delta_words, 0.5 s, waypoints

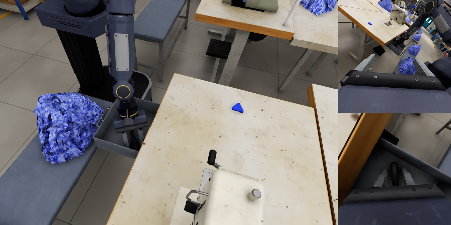R -93 673 359, 12 91 -40, -96 0 -29, 42. L 7 369 988, -3 32 -95, -90 -42 -11, 110. Camera 1342, 4 80 60, 100 -5 0

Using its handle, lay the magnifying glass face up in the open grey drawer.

R left 1 up 70 away 1 tipaway 0 L right 0 tipaway 0
